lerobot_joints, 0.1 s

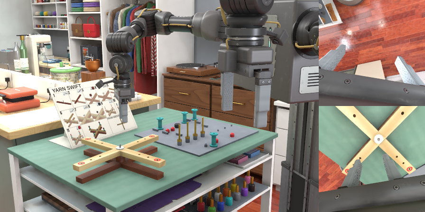R joints 97 55 -112 111 -74 -2 -34, 459 -388 206, 0 0 -100, -2 -100 0, 47. L joints -23 132 27 125 -64 29 150, 401 410 421, 0 0 -100, 0 100 0, 110. Torso joints 896. Base. Camera 744 1009 600, -29 -93 -24, -95 30 -1
{"right_j1.pos": 96.9, "right_j2.pos": 55.3, "right_j3.pos": -111.6, "right_j4.pos": 110.9, "right_j5.pos": -73.7, "right_j6.pos": -1.8, "right_j7.pos": -34.1, "right_grip.pos": 43, "left_j1.pos": -23.1, "left_j2.pos": 131.7, "left_j3.pos": 26.9, "left_j4.pos": 124.8, "left_j5.pos": -64.2, "left_j6.pos": 28.6, "left_j7.pos": 149.8, "left_grip.pos": 100, "t1.pos": 895.8, "forward.pos": 0.0, "left.pos": 0.0, "turn_left.pos": 0.0}

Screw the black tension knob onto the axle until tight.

{"right_j1.pos": 96.8, "right_j2.pos": 55.3, "right_j3.pos": -111.6, "right_j4.pos": 110.6, "right_j5.pos": -73.6, "right_j6.pos": -1.8, "right_j7.pos": -34.3, "right_grip.pos": 43, "left_j1.pos": -23.3, "left_j2.pos": 131.8, "left_j3.pos": 27.0, "left_j4.pos": 124.7, "left_j5.pos": -64.2, "left_j6.pos": 28.7, "left_j7.pos": 149.9, "left_grip.pos": 100, "t1.pos": 895.8, "forward.pos": 1.0, "left.pos": 0.0, "turn_left.pos": -0.4}
